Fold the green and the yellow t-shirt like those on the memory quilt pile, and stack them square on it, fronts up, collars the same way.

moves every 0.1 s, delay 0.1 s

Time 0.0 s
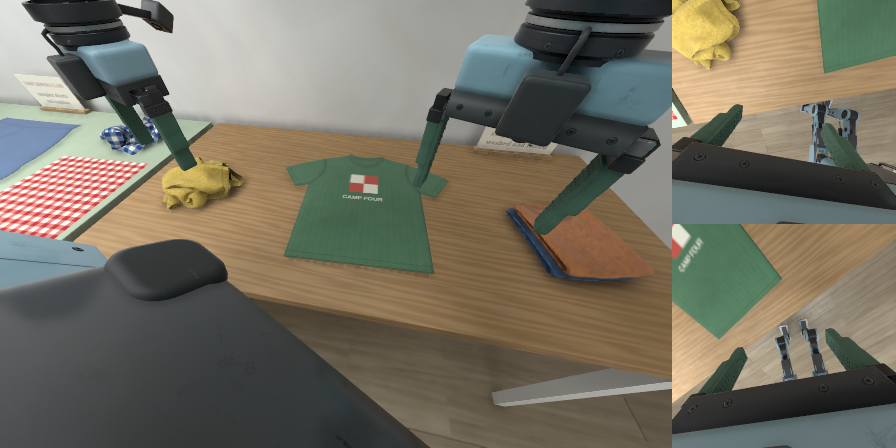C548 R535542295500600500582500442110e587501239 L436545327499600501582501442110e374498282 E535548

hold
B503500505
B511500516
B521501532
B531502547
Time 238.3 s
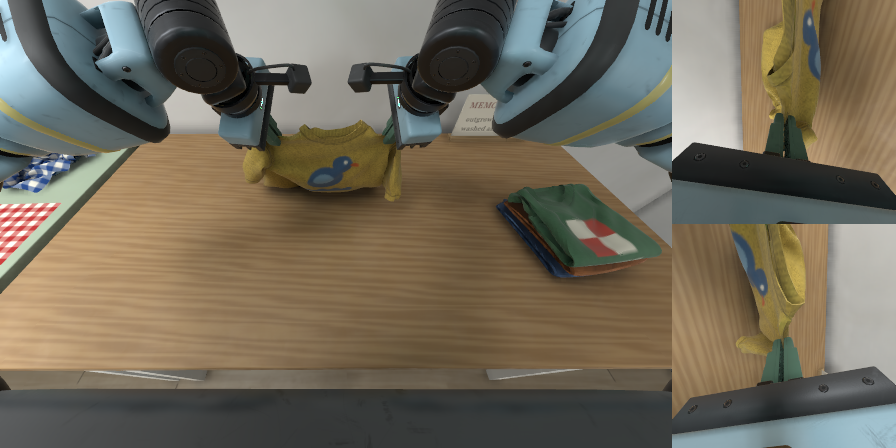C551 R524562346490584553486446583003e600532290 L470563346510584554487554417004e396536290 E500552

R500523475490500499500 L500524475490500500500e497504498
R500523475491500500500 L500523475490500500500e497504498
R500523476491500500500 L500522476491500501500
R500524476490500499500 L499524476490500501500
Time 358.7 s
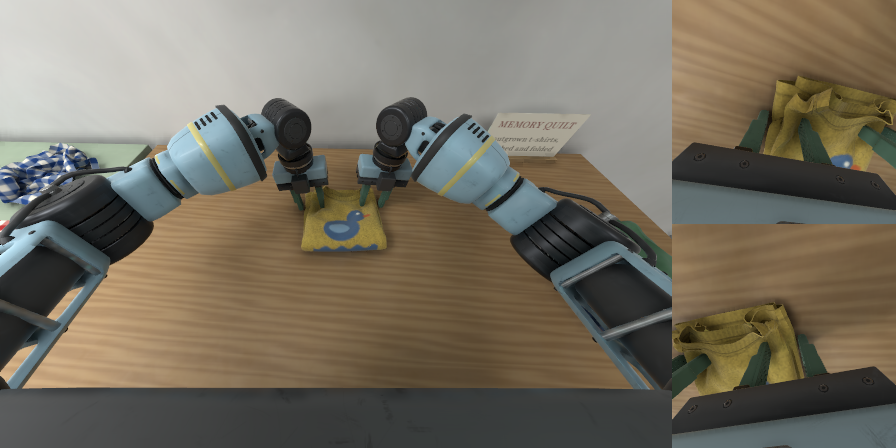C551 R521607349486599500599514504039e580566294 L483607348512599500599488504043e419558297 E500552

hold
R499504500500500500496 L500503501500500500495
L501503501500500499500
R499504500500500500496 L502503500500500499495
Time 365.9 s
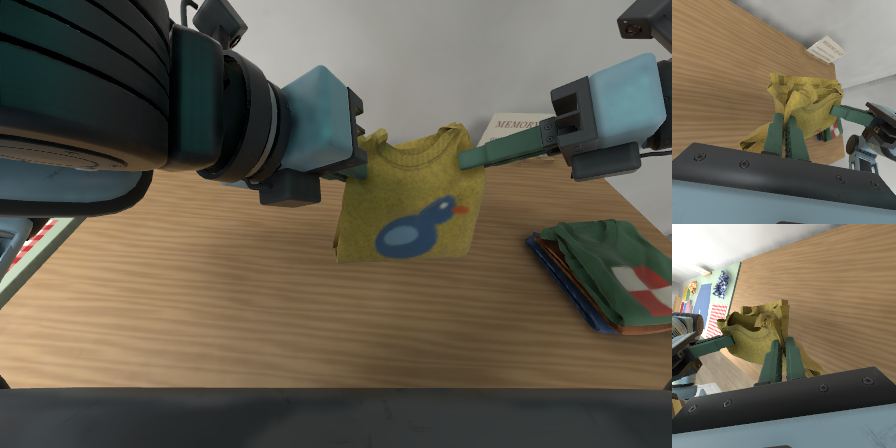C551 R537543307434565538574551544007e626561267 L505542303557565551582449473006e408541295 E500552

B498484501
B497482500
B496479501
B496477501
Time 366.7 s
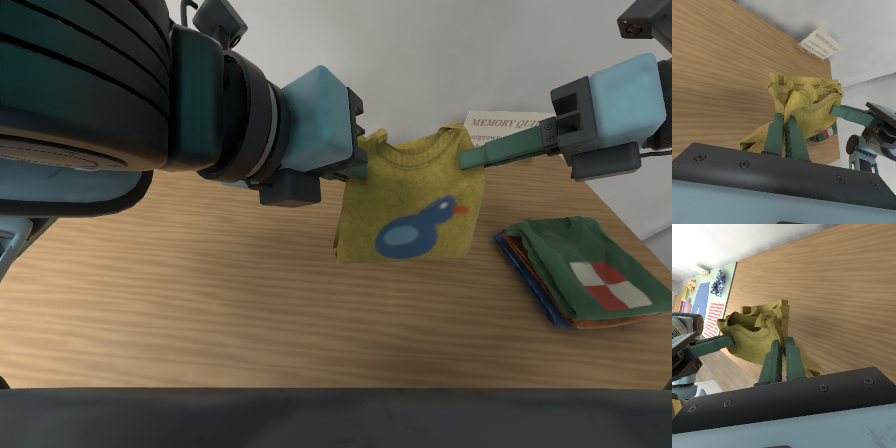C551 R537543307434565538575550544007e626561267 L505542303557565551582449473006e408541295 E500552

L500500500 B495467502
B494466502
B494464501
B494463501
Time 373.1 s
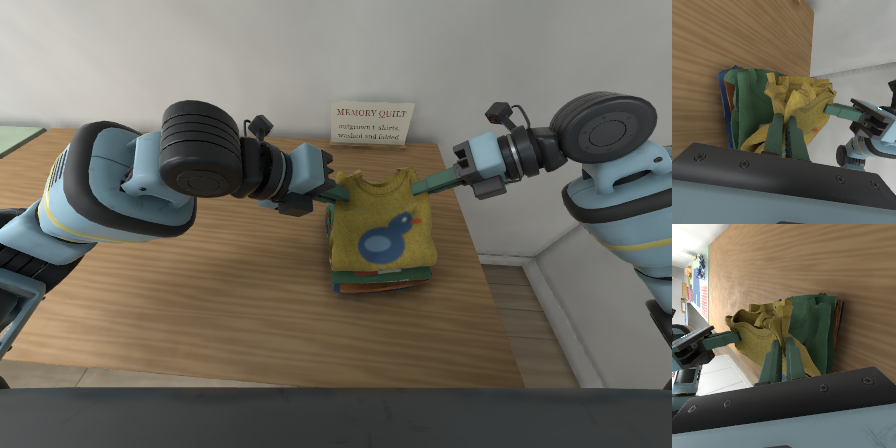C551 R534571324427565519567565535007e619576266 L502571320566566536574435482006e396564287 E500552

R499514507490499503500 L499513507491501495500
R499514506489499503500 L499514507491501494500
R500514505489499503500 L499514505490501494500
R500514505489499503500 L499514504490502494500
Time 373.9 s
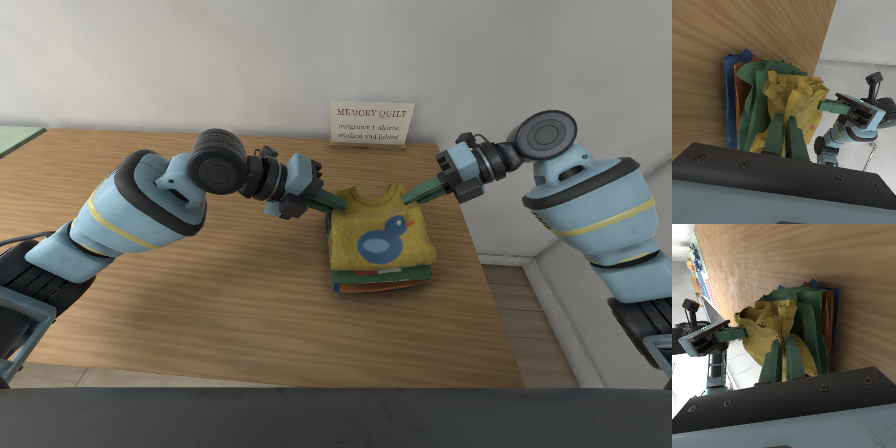C551 R533583328421561496560579514007e612581269 L502583325578561515561421500006e395574281 E500552

L500503500
hold
hold
R500500500
hold
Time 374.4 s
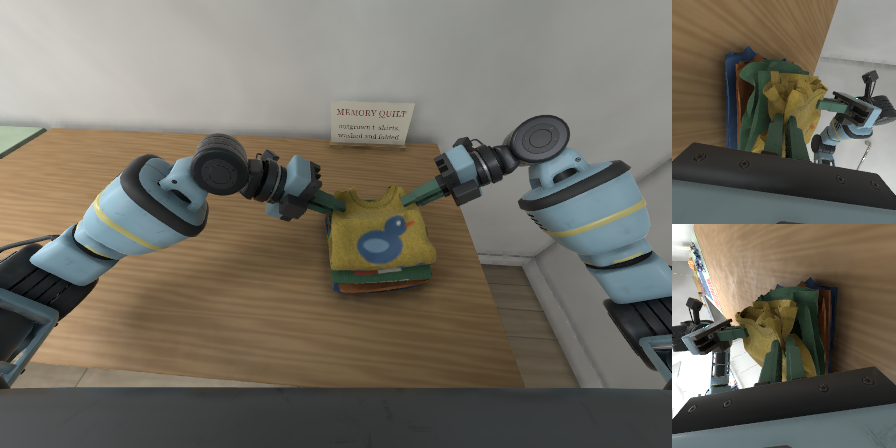C551 R533584328420560495559580513007e612581269 L502584325579560514560420501006e395575281 E500552

hold
R500500501499500500500 L500500501
R500500502 L500500502
R499500504499500500500 L500500503499500499500
R499500505499499501500 L500500505
R499500505498499501500 L500501505498500499500
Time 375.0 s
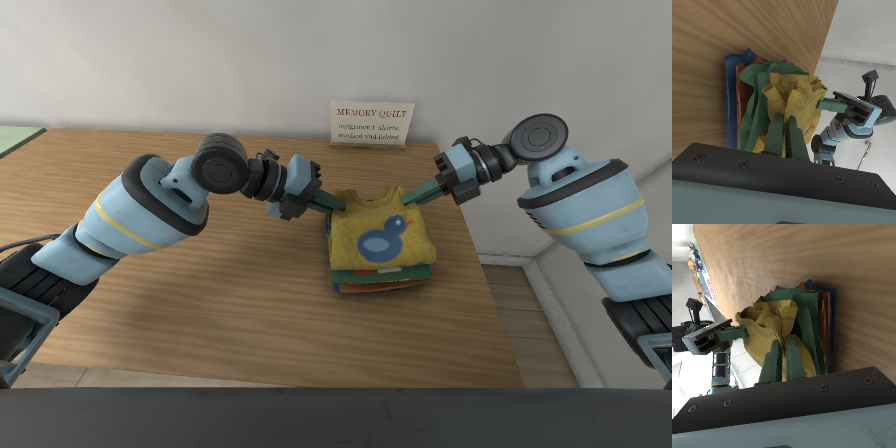C551 R533584330420560494559580512007e611581271 L502584326579560513560420502006e396575281 E500552

R500501505497500501500 L499501505497500498500
R500502504497500501500 L499503504497500498500
R500504503497500501500 L500504503497500498500
R500505502497500500500 L500504502
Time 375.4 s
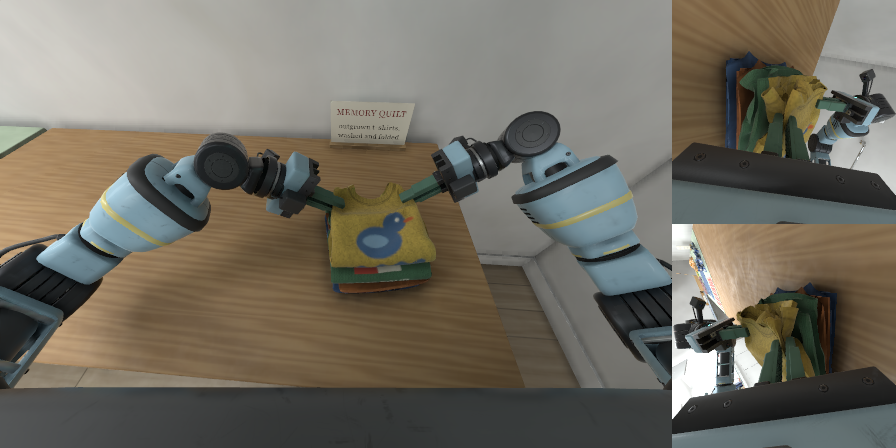C551 R533585331419558491557581509007e609581272 L501585328581558511558419505006e396576281 E500552

R500504501498500500500 L500503501499500499500
L500502501499500500500
R500501500
L500500500
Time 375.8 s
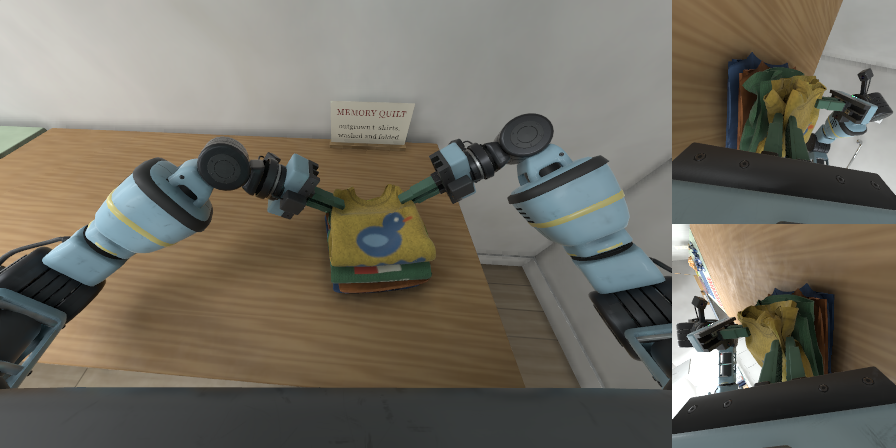C551 R533586332419558490557582507007e609582272 L501586328581558510557418507006e397577281 E500552

hold
hold
hold
R500499501499501500507 L499499500500500499508
R500498501499501500515 L498497500500500499516
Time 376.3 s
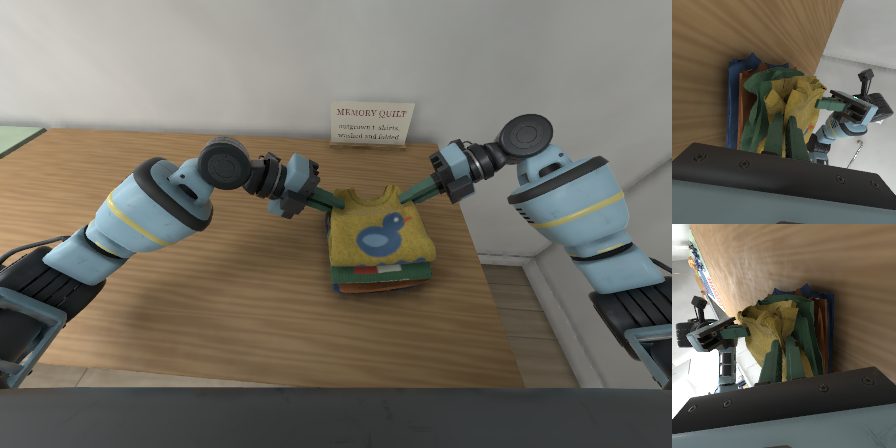C551 R533586332419558490557582506014e609581272 L501586328581557510557418507014e396577281 E500552

R501498500 L498497500
R503498500 L497498500
R506499501 L494499499e493496498
R508500501 L491500499
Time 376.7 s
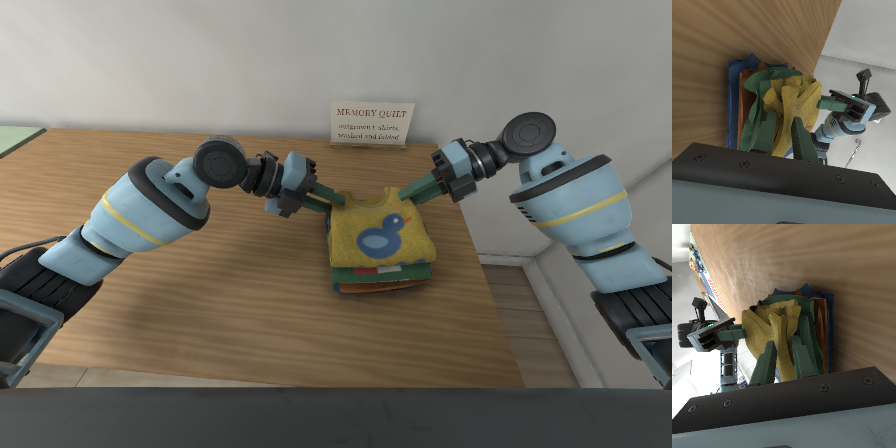C551 R534585332419558490557582506022e609581272 L500585328582557510557418507022e395576280 E500552

R511500501 L489500498
R513500501500500500503 L488500498
R514500502 L486501498
R515500502 L485501498
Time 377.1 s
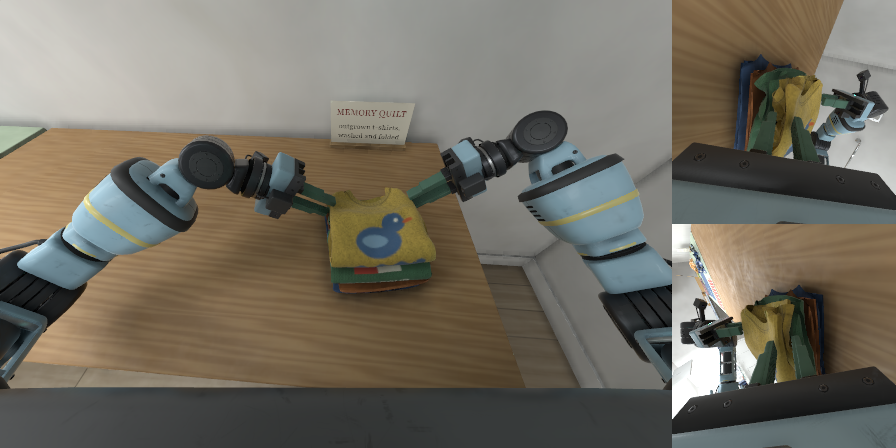C551 R540585333419558490557582506022e611580271 L494585327582557510557418507022e391575278 E500552

R515499502 L485499499
R515497501 L485496498
R516493502501500499500 L484493498500500502500
R516489502501500496500 L484490498499500504500
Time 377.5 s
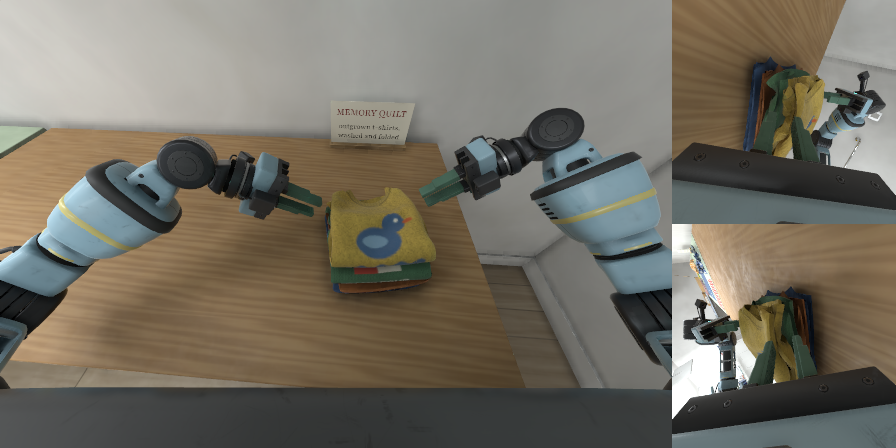C551 R546584334419558491558581506025e614578270 L487584326581558510558419507022e386574275 E500552

R515485500501500493500 L486486497499500507500
R514482498501500491500 L487483494499500509500
R512480497501500490500 L489480494499500510500
R509480496501500490500 L492480494499500511500
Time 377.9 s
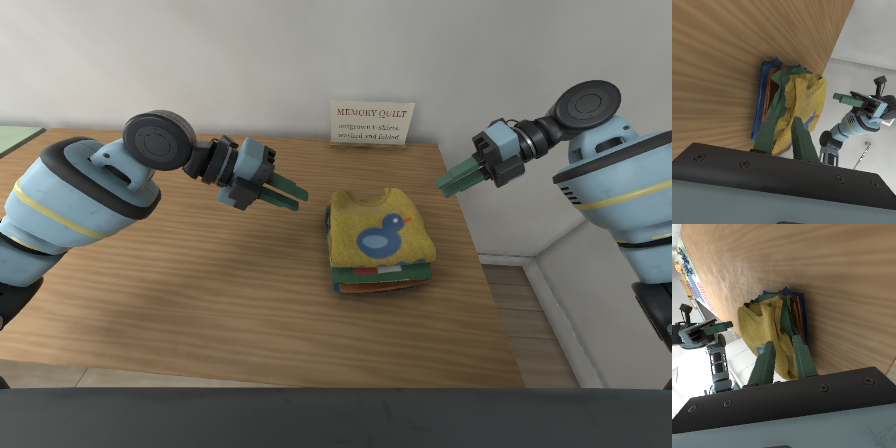C551 R553576333427568492567574507025e616572272 L482576325573567509567426508022e384567277 E500552

R506484497501500491500 L495483495499500510500
R505488498500500492500 L496488497499500507500
L498494499499500504500
R500498500
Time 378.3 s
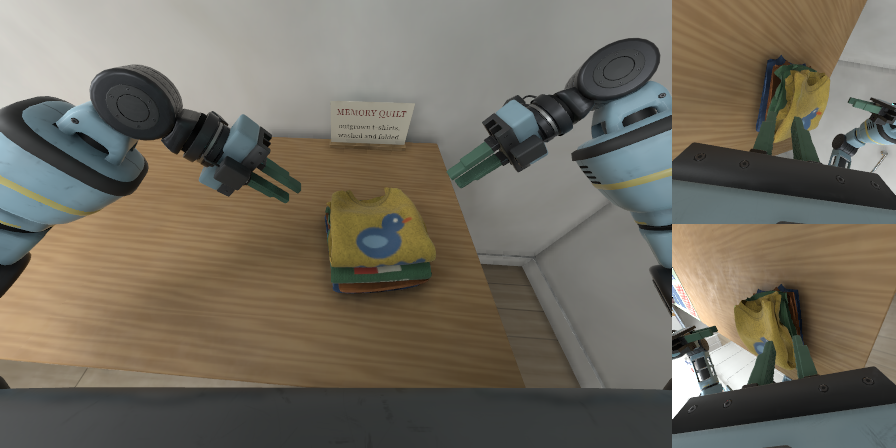C551 R555571332435575492575566508025e617566274 L480571323565575508575434509022e385560280 E500552

hold
hold
R498500497501500499497 L502500497
R495500493 L505501494500500501500
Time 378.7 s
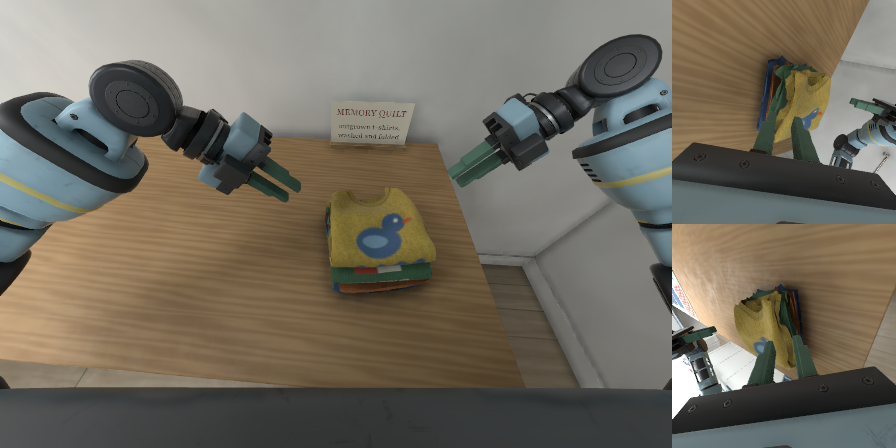C551 R554571332435575492575566508025e617567274 L480571323565575508575434509022e385560280 E500552

R491501487500499498500 L510501491500500503500
R488501483500499496496 L514501488499500504496
R487502482501500496500 L515502488499500504500
R486502483501500496500 L515502488500501504500
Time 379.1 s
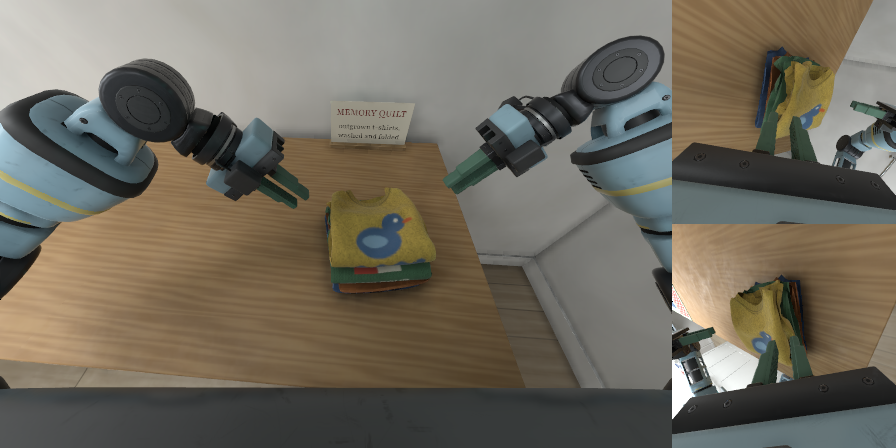C551 R549571325439579493578562509018e618568272 L486571318561579507578438510018e389559283 E500552

R485502484501500496500 L516502489500501504500
R485503487501500496495 L516503491499500504495e513493510
R486504489500500496500 L515504493499500505500
R486504491500499496500 L515504495500500505500
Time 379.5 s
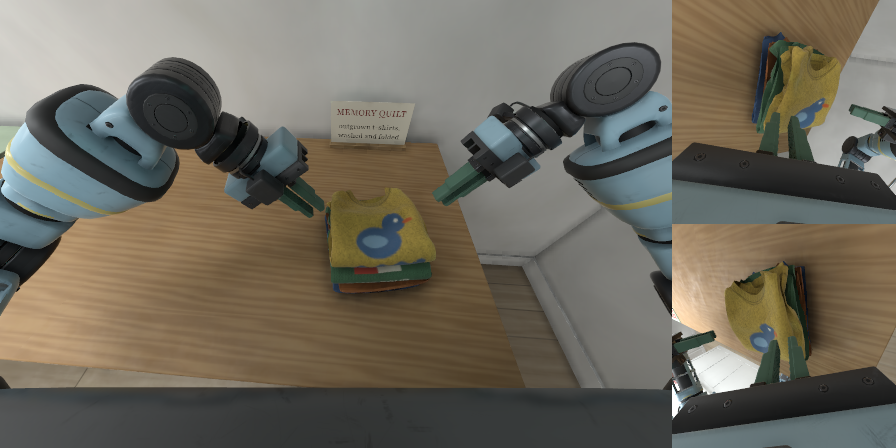C551 R543573319444583494582556510013e617568273 L492573314556583506582444510013e395557288 E500552

R486505493501499495500 L515505497500500504500
R486506495501500495500 L514507498499500504500
R487510497501500495500 L513510500499500505500
R488513499500500496500 L512513501500500505500
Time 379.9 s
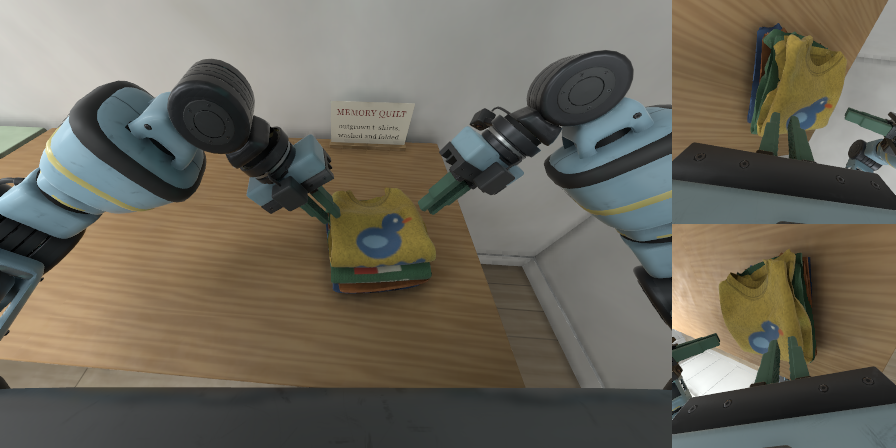C551 R538575317450586494585551511013e615568275 L498575313551586506585449510013e400556291 E500552

R491512500500500497500 L509512502500500504500
R495508500500500498500 L505508502
R497504499 L503503501500500501500
hold
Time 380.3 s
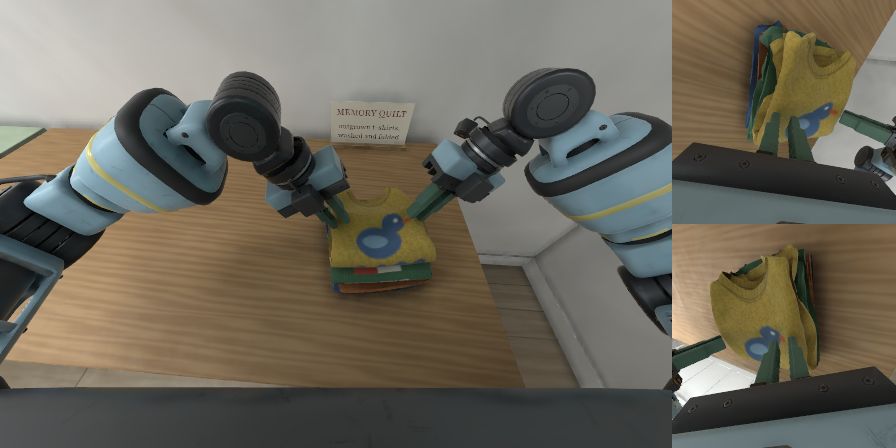C551 R534580317453588494588547511013e612570277 L502580314547588505588453510013e406557293 E500552

R500500500 L500500500
hold
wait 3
R500501500 L500502500
R500503500 L500504500
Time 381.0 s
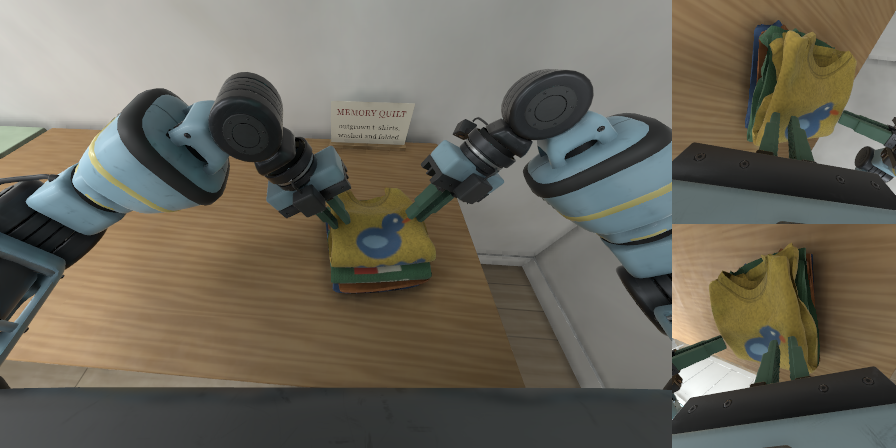C551 R534580317453588494587547511013e612570277 L502580314547588505588453510013e406557293 E500552

R501505500 L499505500
R501506500 L499505500
R501506500 L500505500
R500506500 L500506500
